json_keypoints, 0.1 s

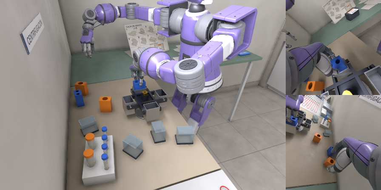R 410 -432 251, 0 0 -100, 64 77 0, 51, tips 15 14 124, 24 80 125, 7 80 126, -10 40 66. L 265 -121 156, -1 1 -100, 25 97 0, 35, tips 16 -21 124, 24 -71 125, 6 -71 125, -10 -43 56. Base. Camera 733 610 657, -46 -68 -56, -83 56 0
{"right": {"points": [410.4, -432.5, 370.5, 387.6, -459.7, 250.5, 433.2, -405.1, 250.5], "thumb": [15.2, 13.5, 124.5], "index": [23.8, 79.8, 125.5], "middle": [6.5, 79.7, 125.5], "ring": [-9.9, 40.3, 66.0]}, "left": {"points": [266.3, -122.0, 275.7, 271.9, -94.5, 155.8, 258.4, -148.0, 155.6], "thumb": [16.2, -20.7, 124.3], "index": [24.0, -70.8, 125.2], "middle": [6.2, -70.8, 125.3], "ring": [-10.3, -43.3, 55.8]}, "base": [0.0, 0.0, 0.000]}

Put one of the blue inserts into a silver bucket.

{"right": {"points": [409.9, -432.3, 370.6, 387.1, -459.6, 250.6, 432.9, -404.8, 250.6], "thumb": [15.2, 12.8, 123.7], "index": [23.8, 79.9, 125.5], "middle": [6.5, 79.9, 125.6], "ring": [-9.9, 40.3, 66.1]}, "left": {"points": [266.0, -121.9, 255.6, 269.9, -101.7, 135.6, 260.0, -140.8, 135.5], "thumb": [18.4, -40.7, 119.3], "index": [22.8, -60.7, 123.0], "middle": [6.3, -60.9, 122.2], "ring": [-10.3, -43.4, 55.8]}, "base": [-0.1, 0.0, 0.000]}
